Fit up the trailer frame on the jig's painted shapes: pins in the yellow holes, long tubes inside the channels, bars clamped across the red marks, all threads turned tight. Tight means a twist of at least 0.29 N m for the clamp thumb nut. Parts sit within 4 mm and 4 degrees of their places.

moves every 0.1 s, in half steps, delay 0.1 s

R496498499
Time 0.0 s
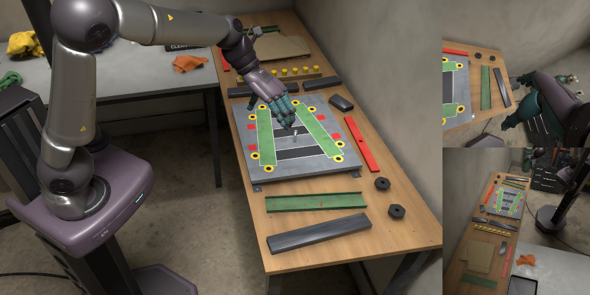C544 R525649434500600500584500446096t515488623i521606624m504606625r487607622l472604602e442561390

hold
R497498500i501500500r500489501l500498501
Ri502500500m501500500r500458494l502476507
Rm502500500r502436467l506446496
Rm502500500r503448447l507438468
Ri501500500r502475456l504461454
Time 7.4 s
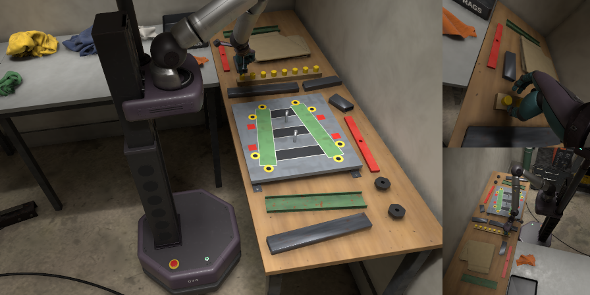C544 R514722606500600500524500597037t515521624i524573625m506573625r490540566l479539560e526599528

hold
R497504497
R497514497
R495528496e525544489
R495538496e533560483
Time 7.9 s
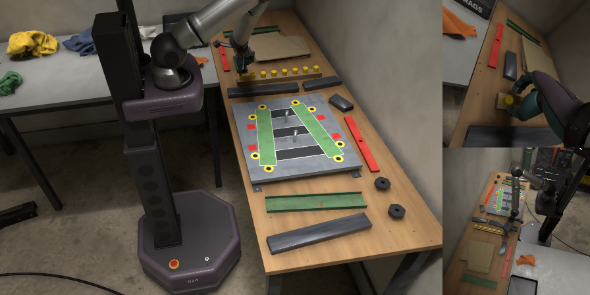C544 R514723606500600500524500597037t515521624i524573625m506573625r490540566l479539560e527601528

R495536496502500501500e531560482
R498528499e523546485
R498514499e512528492
Re507514495
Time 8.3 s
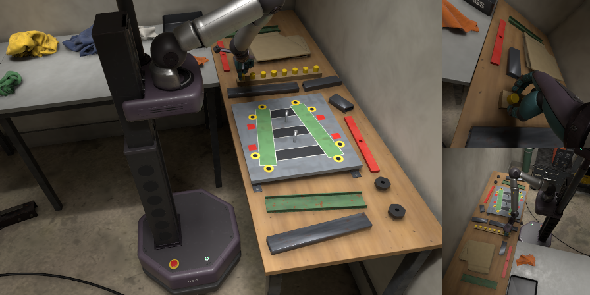C544 R513729606500600500524500597037t515521624i524573625m506573625r490540566l479539560e532610526

hold
Rt500506500i500495500m500494500
Rt500512500i500489500m500488500
Ri500489500m500488500
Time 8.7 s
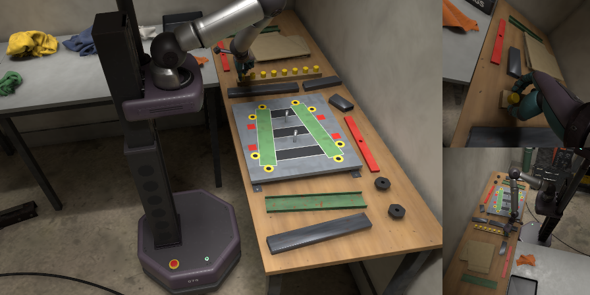C544 R513730606500600500524500597032t515524624i524570625m506571625r490540566l479539560e533612525

Rt500503499i500499500m500498499
Rt501507498i499500499m500498498r500500498l500500498
Rt501514495i499497498m500496497r500500497
Rt501515495i499494498m500493497l501500497
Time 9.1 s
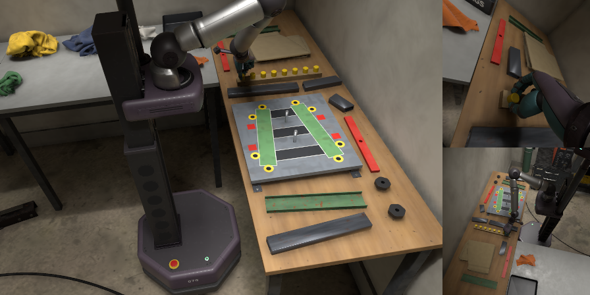C544 R513730606500600500524500597020t515530624i523565625m506565625r490540565l479539559e533612525

R498490499t501514496i499492498m500492497r500500497l501500497
R498480499t500510498i499494499r500500497e496486492
R498468499t500507498i500495499m500494498l500500498e495480488
R500464494t500508498r500500497l500500498e492474485
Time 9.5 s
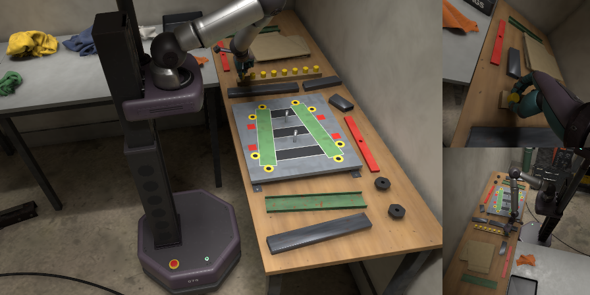C544 R513728606500600500524500597018t516531624i523564625m506565625r490540561l479539555e533611525

R503468484500498500500t500510497l500500498e493474481
R507478470500496500500t500512497i499495499m500494498r500501497l500501498e500484463
R515480448500490500500t500514496m500493498l500501498e504492433
R521480429500488500500i499494498r500501498e505494407
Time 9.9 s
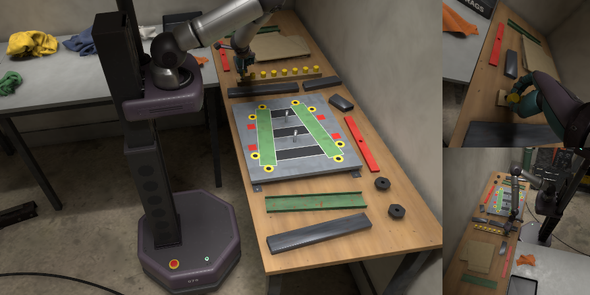C544 R514723603500600500523500597018t515531624i524564625m506565625r490541558l479540553e532607521

R523480420500486500500t501515496i499492498m500491497r500501498l500501498e500492401
R523482420500486500500e494486411
R524486416500486500500e485478415
R526486410500486500500t501515495r499502499l500501500e477468421
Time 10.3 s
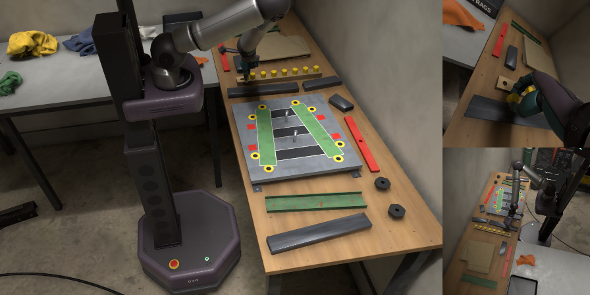C544 R519720590500600500515500599018t515531624i524564625m507564625r490542556l478541551e532605504

R525488411500486500500e471464432
R524488416500486500500e468460447
R524488416500486500500
R527488408500484500500
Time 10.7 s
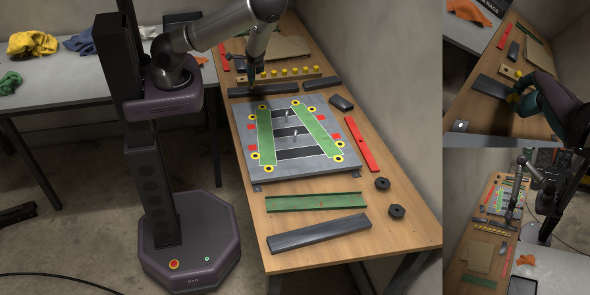C544 R523719575500600500506500600018t515531624i524564625m507564625r490543556l478542551e528600492

R526492410500484500500
R525500417499486502500e473466485
R524508416499486502500e481474495
R526514412500486500500e486480498
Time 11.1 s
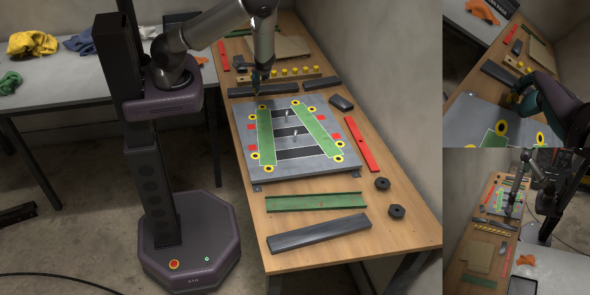C544 R528718560500600500497500600018t515531624i524564625m507564625r489543556l478542551e522593485

R523514423500488500500e490488494
R518510442500490500500
R509504468
hold
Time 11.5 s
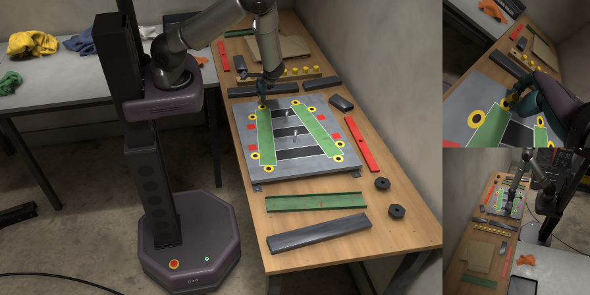C544 R532720548500600501490499600018t515531624i524564625m507564625r489543556l478542551e520591484

hold
hold
Rt502515495m499491497
hold
hold
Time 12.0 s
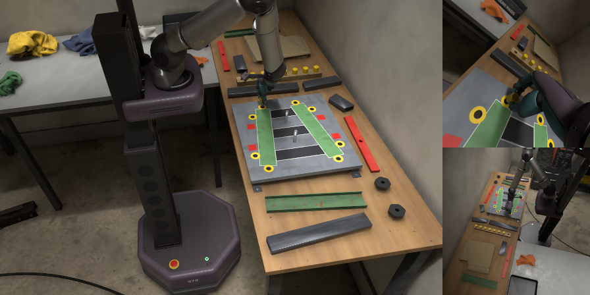C544 R532720547500600500490500599018t515531624i524564625m507564625r489543556l478542551e520591484

R497500500
hold
hold
hold
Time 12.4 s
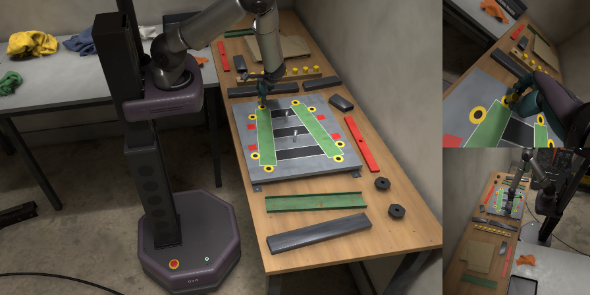C544 R532721547500600500490500599017t516531624i524564625m506564625r489543556l478542551e520591484

R498498499
R497498497
R497498497498500499500
R497502497
R497506497
R497512497
R498512499
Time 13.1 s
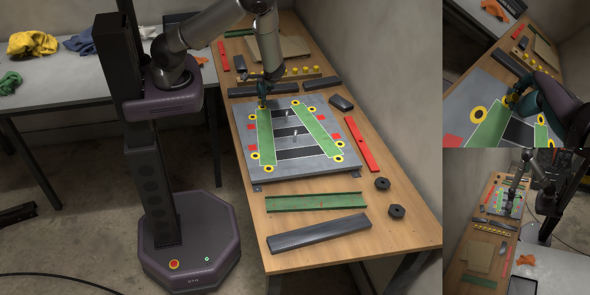C544 R532721547500600500490500599017t516531624i524564625m506564625r489543556l478542551e520591484

R498512499e509512502
R498512499e510512503
R498512499e510512503
R498512499i498492497m500492497e509512502
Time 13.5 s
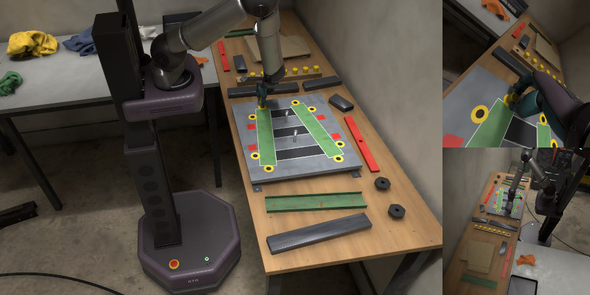C544 R532724547500600499490501599017t516531624i524564625m506564625r489543556l478542551e522593484

R498510499e506510502
Re504508501
hold
hold
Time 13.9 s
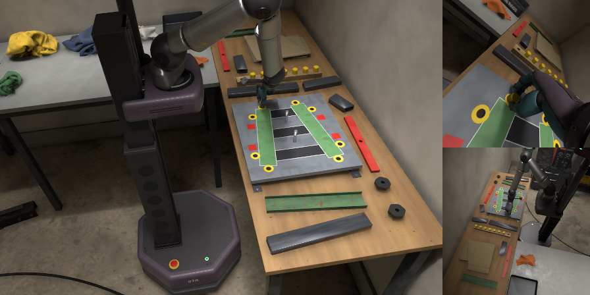C544 R532726547500600500489500599017t516531624i523564625m506564625r489543556l478542551e523595484

hold
R498500499t500512496i499493498m500494497
Rt500505499i500497499m500498499
Rt500499500i500501500m500501500
Rt500497500i500503500m500503500
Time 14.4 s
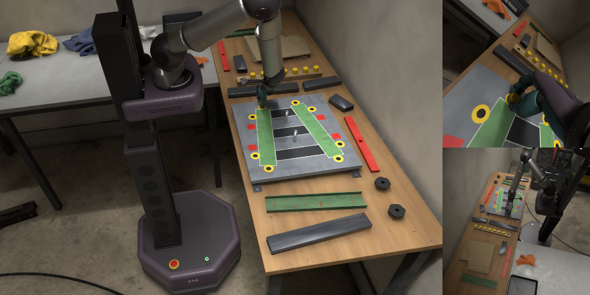C544 R532726547500600500490500599018t515531624i523564625m506564625r489543556l478542551e523595484

Rt500496500i500505500m500505500
Rt500493500i500508500m500507500r500499502l500500502
Ri500505500m500505500r500498506l501498505
Rt500496500i500502500m500502500r500498504l501497505
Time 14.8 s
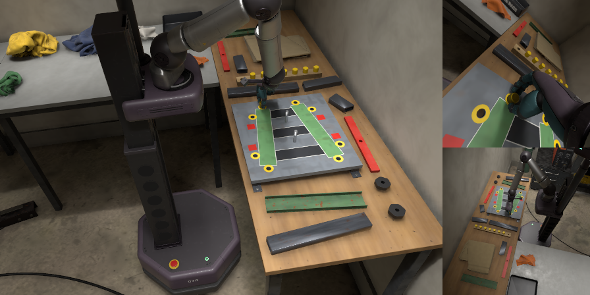C544 R532726547500600500490500599028t515526624i524569625m506569625r490543556l478542551e523595484

Rt500499500r500499507l501498505
Rr500499505l500500503
R498496499l500500502
R497488500l500500502
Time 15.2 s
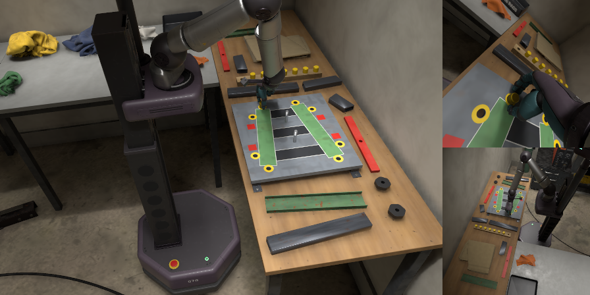C544 R532726547500600500490500599034t515523624i524571625m506571625r490541564l478539557e523595484

R497476503t500498500i500502500m500502500r500500501
R497462519l501500501
R496450539
R492460572
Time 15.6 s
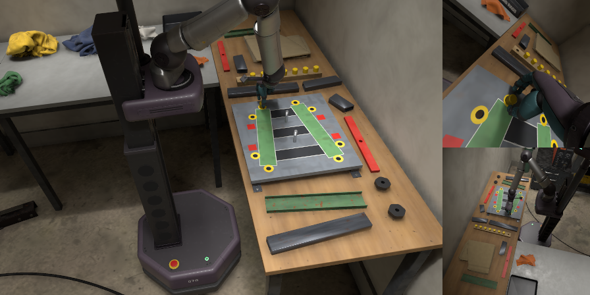C544 R532722547500600500490501599036t515521624i524572625m506573625r490540566l478539559e521592485

R489478600
R486496619
R487506625
R486508626e527530577
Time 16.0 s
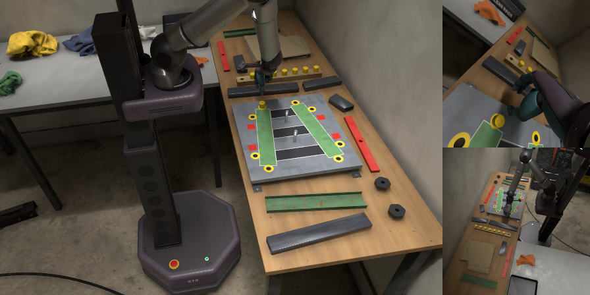C544 R531718563500600499489501599037t515521624i524573625m506573625r490540566l479539559e522588497

R486510626e524532580
R485510623e518532588
R488512623e509528599
R486512616e502524598
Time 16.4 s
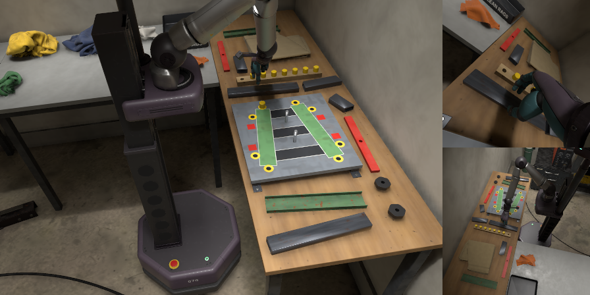C544 R529720585500600499489501599037t515521624i524573625m506573625r490540566l479539559e525593512

R488510605e494520591
R490506578e493516570
R493504552503500500500e494512547
R495500527e498508524
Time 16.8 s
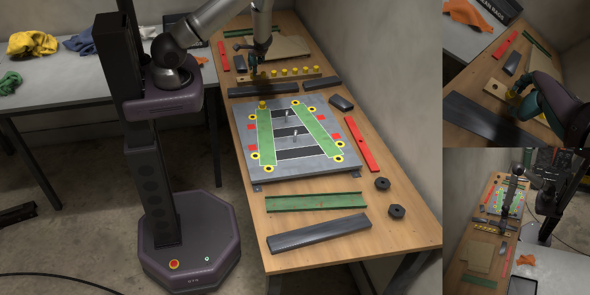C544 R527722604500600499489501599037t515521624i524573625m506573625r490540566l479539559e525597528

hold
hold
hold
hold
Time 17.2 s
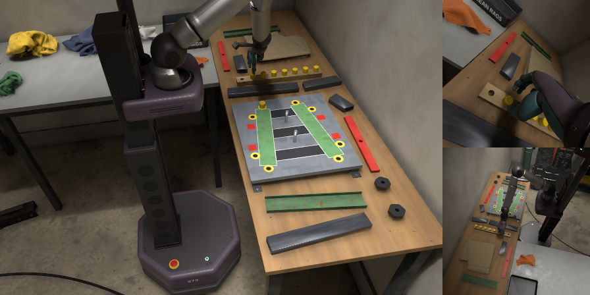C544 R526722607500600500489500599037t515521624i524573625m506573625r490540566l479539559e524597531

hold
hold
R500498494
hold
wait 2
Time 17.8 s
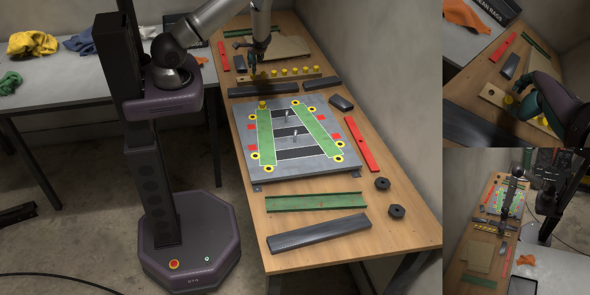C544 R526722607500600500489500599037t515521624i524573625m506573625r490540566l479539559e525597531

hold
R498506499
R498516499
R498528499
R498536499
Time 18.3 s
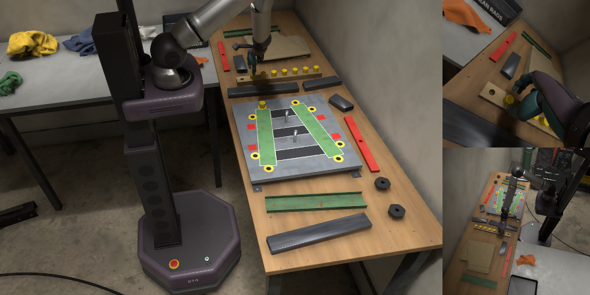C544 R526724607500600500489500599037t515521624i524573625m506573625r490540566l479539559e525599531

R498536499
R497528497
hold
hold
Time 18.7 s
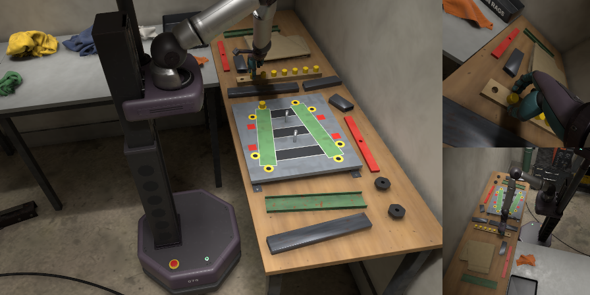C544 R526730607500600500489500599037t515521624i524573625m506573625r490540566l479539559e529605530

R498500499
Rt500506500i500495500m500494500
Rt500512500i500489500m500488500
hold
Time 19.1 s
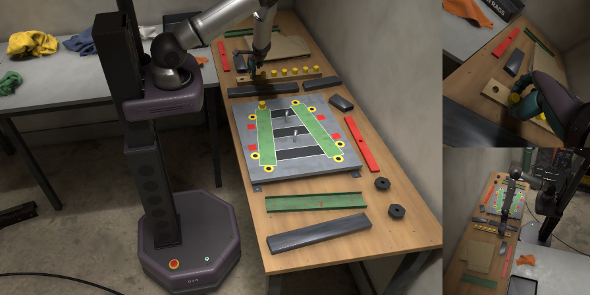C544 R526730607500600500489500599032t515523624i524571625m506570625r490540566l479539559e529606530

Rt500502499i500501500m500499499
Rt500505498i500501499m500499498r500500499l500500499
Rt501512496i499497499m500496497r500500497l500500497
R500496497t501515496i499493499m500493498
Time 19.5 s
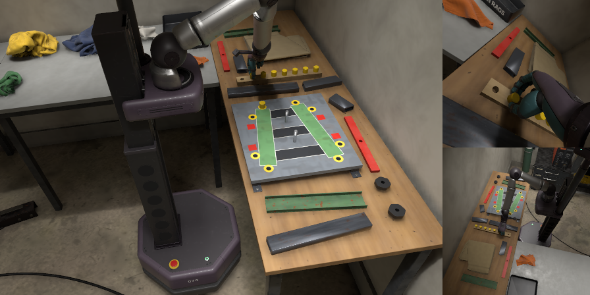C544 R526730607500600500489500599021t515530624i524566625m506565624r490540565l479539559e529606530

R500490497t501510497i499495499m500494498r500500497
R500480497t501511497i499494499m500493498r500500497l501501498
R497470497m500492497l501501498
R497462497r500500497l501501498
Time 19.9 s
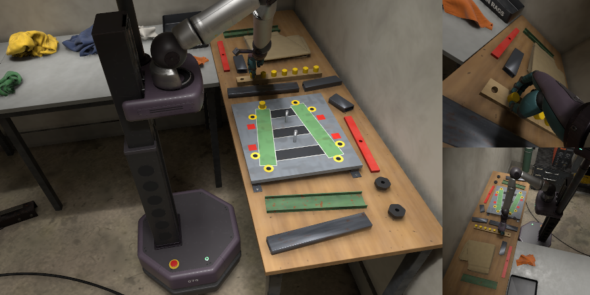C544 R526728607500600500489500599018t516532623i523565625m506565625r490540562l479540556e529605530

R497458497t500512496i499494498r500501497l500500498
R502456494t500514496i499493498l500500498
R516454474r500501497l500500498
R535454449l500501498e477452475
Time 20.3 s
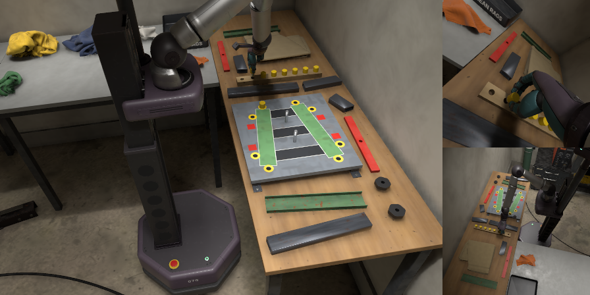C544 R527722607500600500489500599018t515532623i523565625m506564625r490541559l478541553e525598531

R554466420r500501498e489464454
R569482399e501480443
R577496390e508492441
R579500386r500501499e509498442
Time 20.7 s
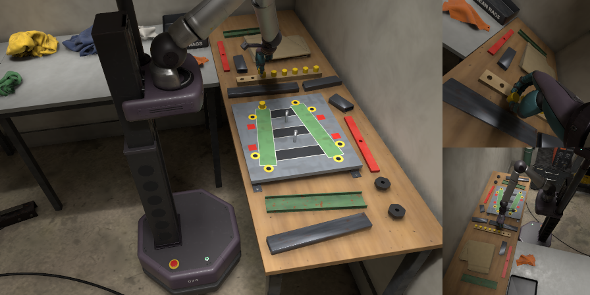C544 R536717593500600500490500599018t515532624i523565625m506564625r490542556l478541551e522591524

R579502386e509502445
R579502386e510506448
R581506385e511512452
R579508386e513518453
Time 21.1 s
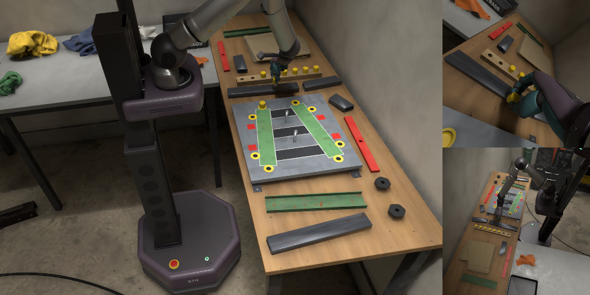C544 R551717574500600501489499599018t515532624i523565625m506564625r490543556l478541551e524591514

R576512391e515522458
R567512402e516526462
R551512423
R535508449
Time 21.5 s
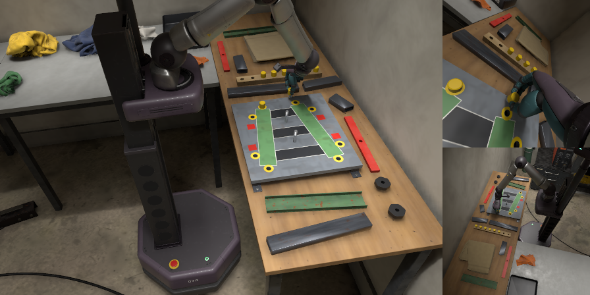C544 R564719556500600501489499599018t515532624i523564625m506564625r490543556l478541551e526595506

R517504473
R506500490498500499500
hold
hold
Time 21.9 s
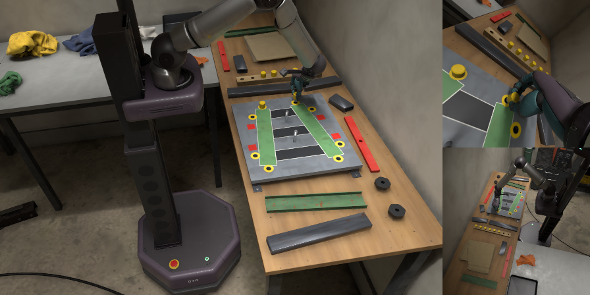C544 R567721551500600500489500599018t515532624i523564625m506564625r490543556l478541551e528597504

hold
hold
hold
R499498502
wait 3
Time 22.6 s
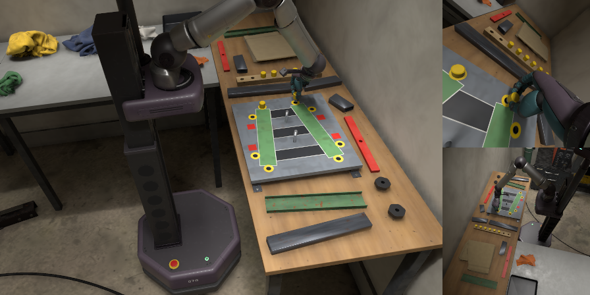C544 R567721551500600500489500599018t515532624i523564625m506564625r490543556l478541551e528597504

hold
R497498497
hold
R497502497
R497506497
R497512497
R497512497
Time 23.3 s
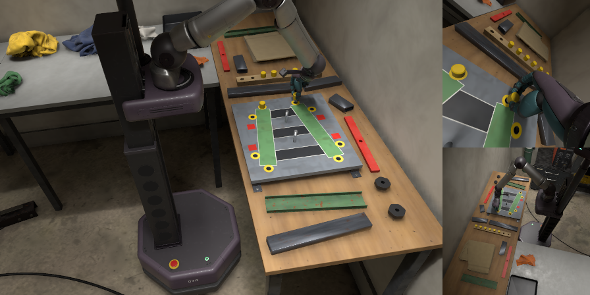C544 R567721551500600500489500599018t515532624i523564625m506564625r490543556l478541551e528597504

R498514499
R498512499
R498512499
R498512499
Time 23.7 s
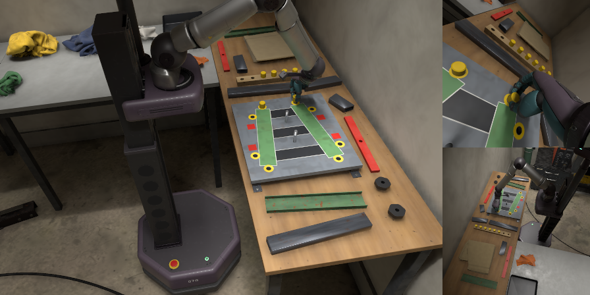C544 R567724551500600500490500599018t515532624i523564625m506564625r490543556l478541551e529599504

R498512499
R498508499
hold
hold
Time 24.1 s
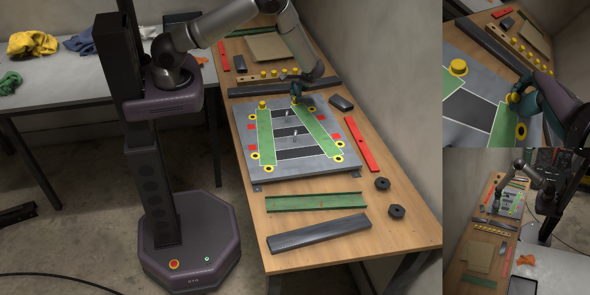C544 R567726551500600500490500599018t515532624i523564625m506564625r490543556l478541551e530601504

Rt501511497i500495498m500494498
Rt500504499i500498499m500498499
Rt500499500i500501500m500501500
Rt500497500i499503500m500503500
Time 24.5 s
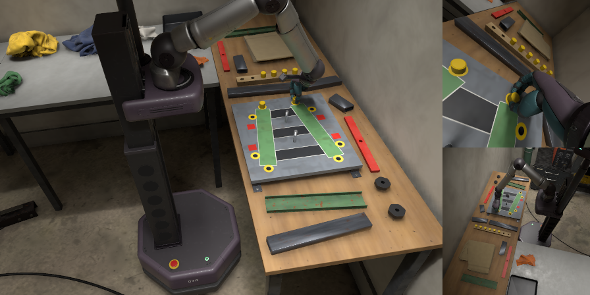C544 R567726551500600500490500599019t515531624i524565625m506565625r490543556l478541551e530601504

Rt500495500i499505500m500505500
hold
Rt500496500r500499502l500499501
Rt500497500r500497503l500499504
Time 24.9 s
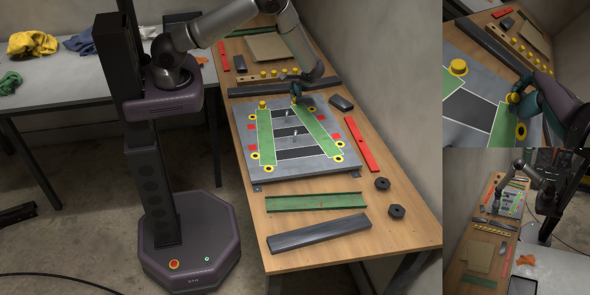C544 R567726551500600500490500599028t515526624i523569625m506570625r490543556l478541551e530601504

Ri501501500m500501500r500498506l500499503
Rt500498501i501501501r500499504l501499505
R498496499r500500503l500500503
R498488499r500500502l500500503
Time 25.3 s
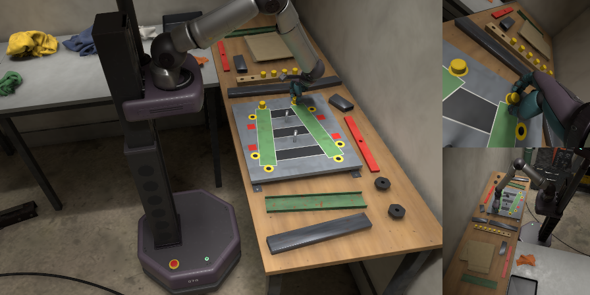C544 R567726551500600500490500599032t515523624i524571625m506571625r490540561l478540556e530601504

R496476502t500498500i500502500m500502501r500500502l500500502
R489460517r500500502e485472503
R479448537r500500502e478462513
R463458569m500501500r500500502l501500501
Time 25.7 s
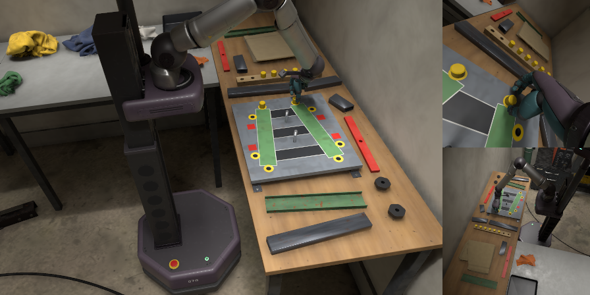C544 R566722553500600500490500599036t514521625i524573626m506572626r490540564l478540558e528598504

R452476595r500500502
R442496610
R441504617l500499501e498502556
R438510618
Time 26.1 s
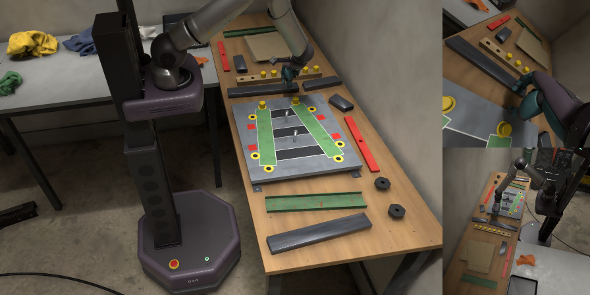C544 R558718569500600500489500599037t514521625i524573626m506573626r490540566l479540559e525593511

R438512618
R439512616
R439510616
R443510609e496518564
